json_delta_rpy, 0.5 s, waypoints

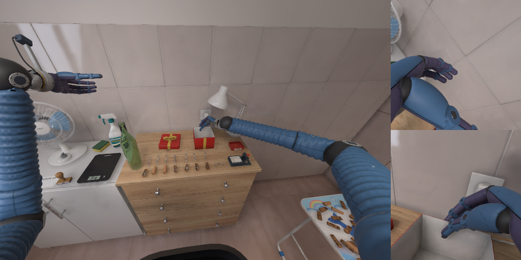R 871 -145 86, 28 57 -77, 95 -9 28, 1, tips 15 34 144, 23 52 143, 7 50 142, -11 50 138. L 706 338 468, 65 -74 -17, -64 -66 39, 116, tips 15 27 139, 23 -111 142, 6 -111 142, -11 -112 137. Camera 95 -10 604, 82 -10 -56, -12 -99 0

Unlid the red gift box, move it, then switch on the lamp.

{"right": {"position": {"x": 0.1, "y": 0.4, "z": -1.6}, "rotation": {"roll": 0.0, "pitch": 0.2, "yaw": 0.0}, "grip": 0.18, "thumb": {"thumb_x": -0.9, "thumb_y": -12.8, "thumb_z": 0.6}, "index": {"index_x": -0.5, "index_y": 9.7, "index_z": -0.7}, "middle": {"middle_x": -0.2, "middle_y": 9.1, "middle_z": -0.6}, "ring": {"ring_x": 0.0, "ring_y": 10.0, "ring_z": -0.1}}, "left": {"position": {"x": 0.3, "y": -0.2, "z": -0.1}}}
